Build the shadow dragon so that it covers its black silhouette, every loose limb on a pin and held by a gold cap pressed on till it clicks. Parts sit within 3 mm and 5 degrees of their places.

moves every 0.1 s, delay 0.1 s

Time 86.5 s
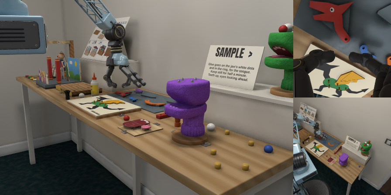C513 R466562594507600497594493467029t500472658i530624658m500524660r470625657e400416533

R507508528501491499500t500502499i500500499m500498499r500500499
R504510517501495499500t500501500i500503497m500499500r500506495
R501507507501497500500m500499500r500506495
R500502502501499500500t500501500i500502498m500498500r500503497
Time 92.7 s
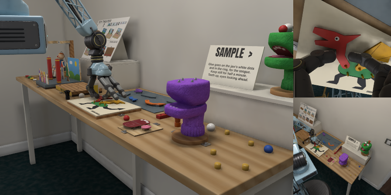C513 R445570570506600495584492446024t500475658i530625657m500522660r470624658e386408528

R514483505500480500500t500495500m500506500r500502498
R520487508500472500500
R523491510500467500500m500502500e529489499
R523494511500465501500e533491499
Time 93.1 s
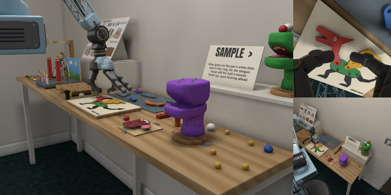C513 R451563573508600498597492477034t500471657i530624657m500528660r470623659e395402526

R522495512501465501500e536492499
R522496513501465501500
R521497514500465500500
R520498514500464500500
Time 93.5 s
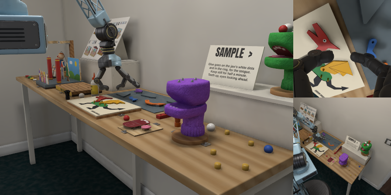C513 R461561578507600502595493530034t500470657i530624657m500528660r470623659e410400526

R519498515500464501500
R519498514500465501500
R518498516501465501500
R516498517501465501500
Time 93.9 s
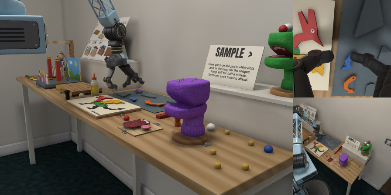C513 R468561584505600504571494570034t500470657i530624657m500528660r470623659e423400525

R516499517500465501500
R516500517500465500500e529509498
R515500518500465500500e528510498
R514499519501465500500e529511497
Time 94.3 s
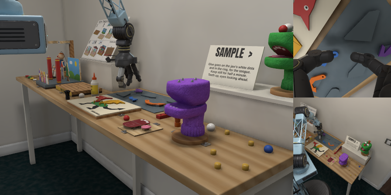C513 R475561592502600506525494597034t500470657i530624657m500528660r470623659e437402524

R513499519501465501500e528512497
R512500519500465501500e526515499
R511500521500465500500e525517499
R510500522500465500500e523519500
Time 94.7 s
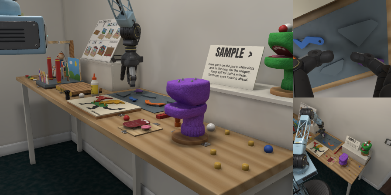C513 R481560601498600505466495594034t500470657i530624657m500528660r470623659e451410523

R509500522500465500500e521521501
R509500523501464500500e519523502
R508501523501464500500
R507501524500465500500
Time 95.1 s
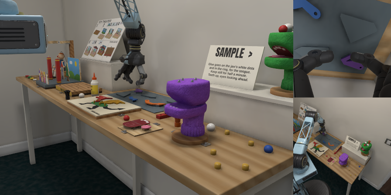C513 R485560610496600503427495568034t500470657i530624657m500528660r470623659e458417523

R506501525500465500500
R505502525501465500500
R505502525501466499500
R504503523501469499500
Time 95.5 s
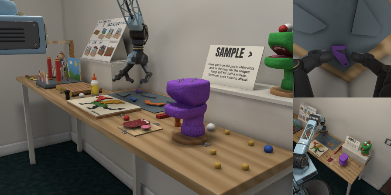C513 R488561622495600500401495514034t500470657i530624657m500528660r470623659e463435526

R501505520501473500500
R501508515501480500500
R501510510501487500500
R501507505500494499500
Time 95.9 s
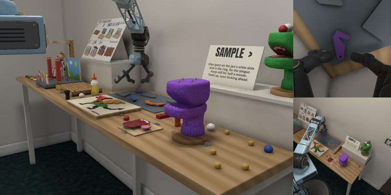C513 R488563629495600499402495480034t500470657i530624657m500528660r470623659e463445528

hold
R499499500
hold
hold
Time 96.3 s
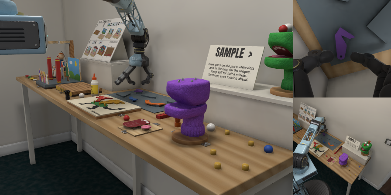C513 R489565630496600499403496475034t500470657i530624657m500528660r470623659e462449529

hold
R500505500
R501510500
R500515500
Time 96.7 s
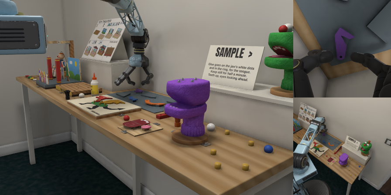C513 R489567630496600499403496475034t500470657i530624657m500528660r470623659e462451530

R500514500
R500511500
R500508500501500500500t500503500m500498500r500502498
R500505500t500506501m500495500
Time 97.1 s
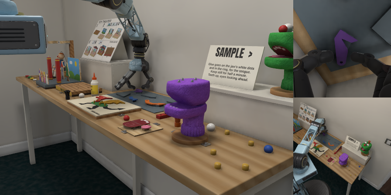C513 R489573630496600499403496475034t500471657i530624657m500527660r470623659e462455530

Rm500495500
Rt500504500m500495500
Rt500503500m500495500
Rm500495500
